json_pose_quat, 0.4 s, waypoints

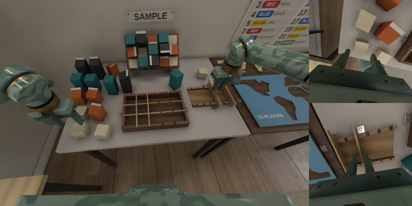R 579 -314 66, 0 0 -100, -9 100 0, 21. L 378 316 100, 0 1 -100, 14 -99 -1, 62. Base. Camera 170 0 527, 57 0 -82, -1 -100 0
{"right": {"position": [0.579, -0.314, 0.066], "rotation": [0.000, 0.043, -0.999, 0.000], "gripper": 0.021}, "left": {"position": [0.378, 0.316, 0.100], "rotation": [0.004, -0.998, -0.068, 0.000], "gripper": 0.062}, "base": [0.000, 0.000, 0.000]}

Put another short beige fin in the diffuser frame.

{"right": {"position": [0.579, -0.314, 0.035]}}
